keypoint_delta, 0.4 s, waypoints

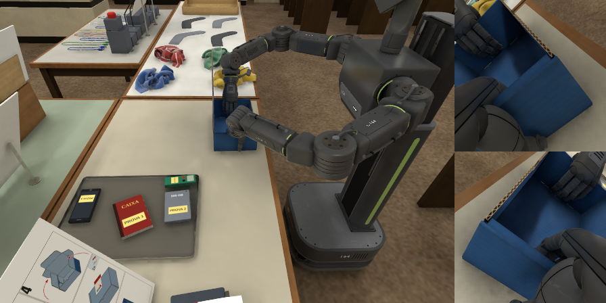R 34 613 1000, 4 99 14, -5 14 -99, 41, tips 13 15 104, 18 70 105, 3 69 105, -11 70 102, -23 65 92. L 49 629 762, 1 100 -5, 10 -5 -99, 5, tips 14 -29 104, 18 -45 103, 4 -47 103, -10 -47 102, -23 -48 91. Base. Camera 642, 1 65 76, 100 -1 0

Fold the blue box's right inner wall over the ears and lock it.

R498495500501501496502500505t500505500i500500500m500502500r500500500l500501500 L498518498506499505507499496t502481493i500505498m500501500r500501499l501500500 B500500500
